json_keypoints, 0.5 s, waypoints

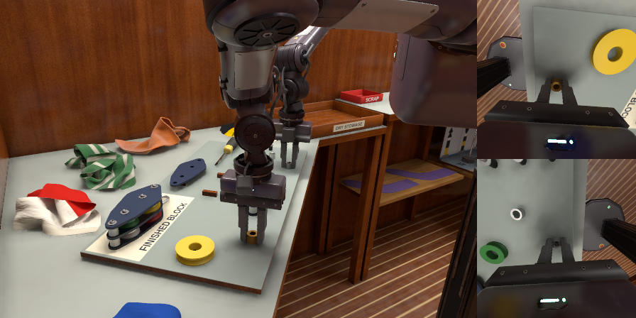R 356 -196 32, 0 0 -100, -100 -1 0, 17. L 363 176 32, 0 0 -100, 100 0 0, 21. Base. Camera 223 736 416, 27 -89 -37, -96 -29 0
{"right": {"points": [355.7, -196.0, 151.9, 374.0, -196.0, 31.9, 337.2, -196.3, 31.9]}, "left": {"points": [363.7, 175.9, 152.1, 383.6, 176.5, 32.0, 342.8, 176.3, 32.2]}, "base": [0.0, 0.0, 0.000]}

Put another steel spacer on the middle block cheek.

{"right": {"points": [361.0, -175.2, 214.6, 375.2, -175.2, 94.6, 346.9, -175.4, 94.6]}, "left": {"points": [363.4, 175.5, 152.4, 377.9, 176.1, 32.4, 348.0, 176.0, 32.5]}, "base": [-0.1, 0.0, 0.000]}
